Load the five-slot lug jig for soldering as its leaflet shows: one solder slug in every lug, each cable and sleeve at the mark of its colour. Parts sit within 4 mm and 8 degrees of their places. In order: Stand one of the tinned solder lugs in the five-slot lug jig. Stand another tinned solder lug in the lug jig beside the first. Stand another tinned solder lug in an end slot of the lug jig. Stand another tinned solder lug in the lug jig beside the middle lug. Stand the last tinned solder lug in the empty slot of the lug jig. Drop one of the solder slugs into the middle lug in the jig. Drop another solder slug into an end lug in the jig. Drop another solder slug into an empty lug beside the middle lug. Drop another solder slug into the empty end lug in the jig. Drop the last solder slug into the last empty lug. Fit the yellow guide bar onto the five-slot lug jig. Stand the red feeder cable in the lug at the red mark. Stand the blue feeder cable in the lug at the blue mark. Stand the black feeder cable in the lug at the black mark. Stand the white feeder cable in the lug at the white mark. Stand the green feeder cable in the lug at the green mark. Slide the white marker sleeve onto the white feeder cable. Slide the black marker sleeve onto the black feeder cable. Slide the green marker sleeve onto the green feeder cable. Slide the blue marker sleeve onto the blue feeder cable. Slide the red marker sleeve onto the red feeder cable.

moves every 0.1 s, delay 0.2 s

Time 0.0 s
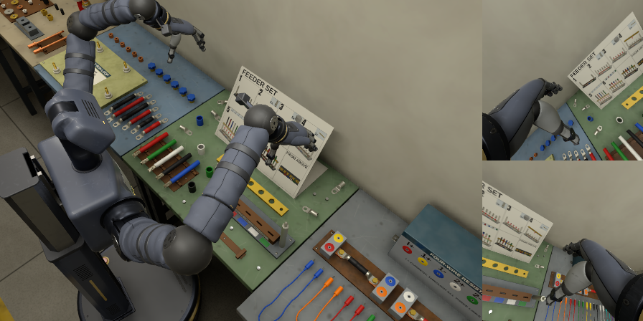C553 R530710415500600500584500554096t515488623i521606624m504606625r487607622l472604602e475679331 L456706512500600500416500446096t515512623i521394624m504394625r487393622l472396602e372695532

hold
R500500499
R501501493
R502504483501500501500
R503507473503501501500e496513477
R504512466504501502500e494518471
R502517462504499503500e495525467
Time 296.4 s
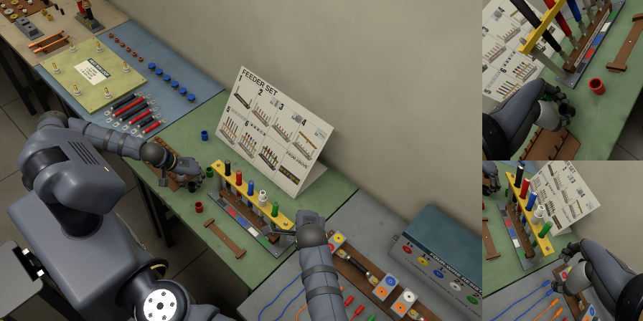C553 R541756376500600500519500598050t515514624i524579625m507579625r490540566l479539559e539697273 L456798447500600500403500476020t515472625i524438626m506436626r490460565l479460558e356733458

R500490500 L500491500i498508498m500505498r500500497l501499498
R500480500 L500481500t502487497l501499498
R500470500 L501469500r500500497l500499498
R500466500 L502459500500499500500t502486497i499509497r500500497l500500498
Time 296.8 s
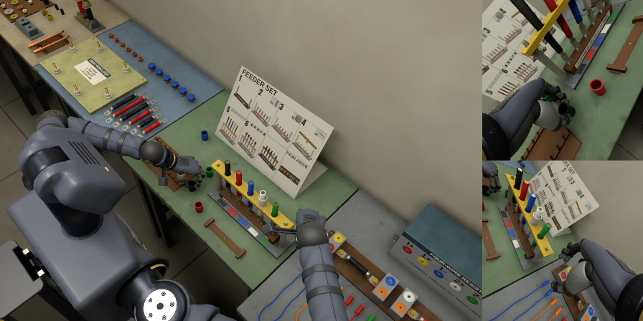C553 R541750377500600500519500598050t515514624i524579625m507579625r490540566l479539559e539696273 L456793447500600500403500476020t515472625i524438626m507436625r490460561l479459555e355731459

R500470500 L504454499500497500500l500500498
R500478500 L507453498500496500500t502486496r500499498l500500498
R500488500 L511453498499496500500t502485496m499505498r500499498l500499498e514489510
L514452498499495500500
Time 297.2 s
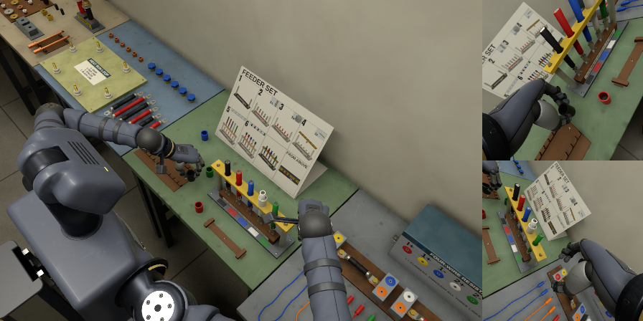C553 R541739377500600500519500598050t515514624i524579625m507579625r490540566l479539559e539693272 L459773446500600500404500472020t515472625i525439626m507436625r490459558l479459552e356726461

L520448497500494500500m499506498r499499499
L527445495500493500500t502485496i498509497
L534446494500493501500r499499499
L538450493500493501500t502484496i497510497r500498499l500500499
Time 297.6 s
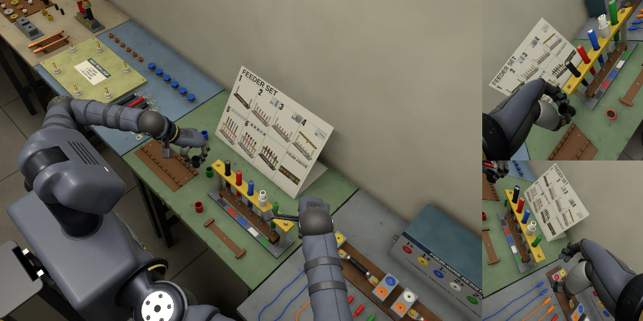C553 R541739377500600500519500598050t515514624i524579625m507579625r490540566l479539559e539693272 L468750445500600500407500463019t515472625i525439626m506437625r490459557l478458551e370723466

L542457492500493500500
L542468492500494500500e558484500
L534491494501495500500
L523512496501496500500
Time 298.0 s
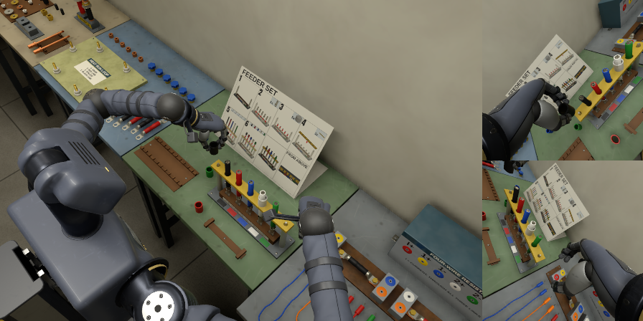C553 R541739377500600500519500598050t515514624i524579625m507579625r490540566l479539559e539693273 L484735442500600499411499455019t515472625i524438626m506437625r490457556l478458551e397718469

L511521498
L503518500
L499510501
L499504500
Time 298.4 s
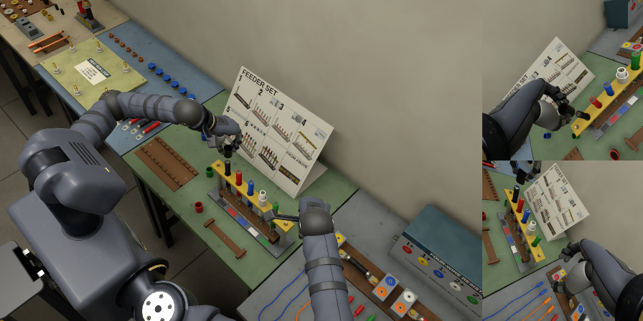C553 R541739377500600500519500598050t515514624i524579625m507579625r490540566l479539559e539693273 L490741441499600500412499452019t515472625i524438626m506437625r490457556l478458551e403721467

hold
hold
L499500495499500499500
L497501491498500498500
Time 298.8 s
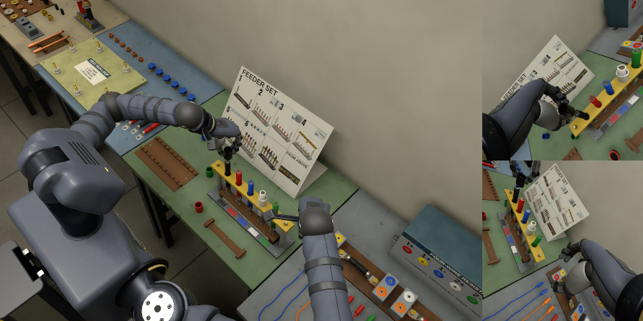C553 R541739376500600500519500598050t515514624i524579625m507579625r490540566l479539559e539693272 L490742441500600500412500452019t515472625i524438626m506437625r490457556l478458551e402722467

L497502491499500498500
L498503493499500498500
L500505496
L500506499
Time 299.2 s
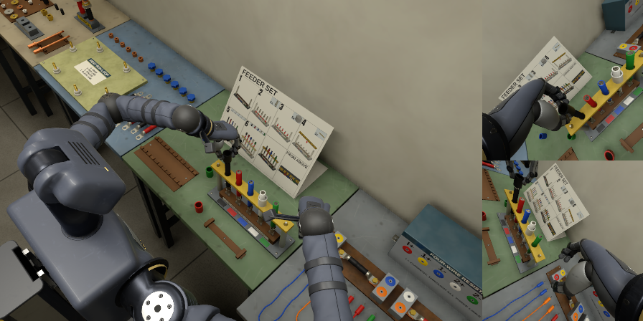C553 R541739376500600500519500598050t515514624i524579625m507579625r490540566l479539559e539693272 L489743437502600498412501452019t515472625i524438626m506437625r490457556l478458551e402723467

L500505500
L500505500
L500504500
R500500500 L499503500
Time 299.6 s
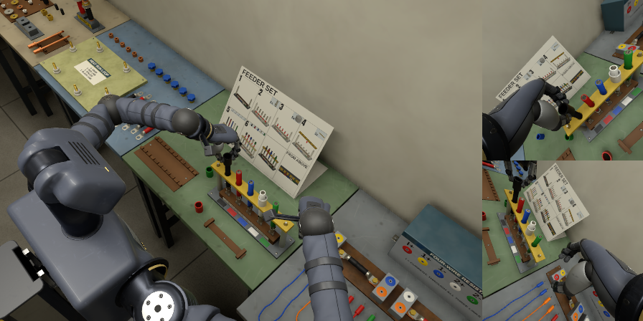C553 R541739377500600500519500598050t515514624i524579625m507579625r490540566l479539559e539693272 L490745437503600498412501452019t515472625i524438626m506437625r490457556l478458551e401724466

hold
L500500500
hold
hold
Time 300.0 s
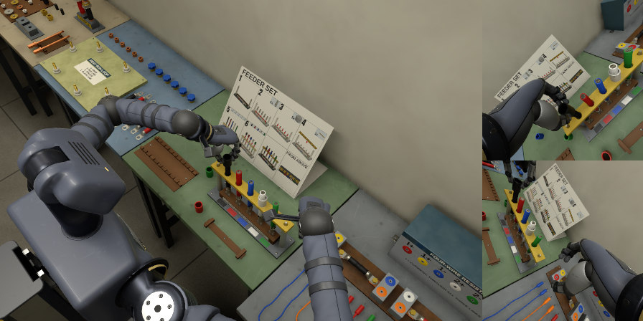C553 R541739377500600500519500598050t515514624i524579625m507579625r490540566l479539559e539693273 L490746437503600498412501452019t515472625i524438626m506437625r490457556l478458551e401725466

hold
L500503500
L500508500
L499514500
L499517500
L499519500
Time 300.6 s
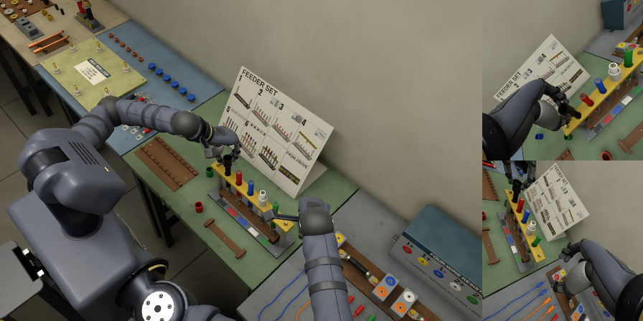C553 R541739377500600500519500598050t515514624i524579625m507579625r490540566l479539559e539693273 L490749437503600498412501452019t515472625i524438626m506437625r490457556l478458551e400727466

L500519500
L499516500
L499512500t501484496i498511496
L500509500
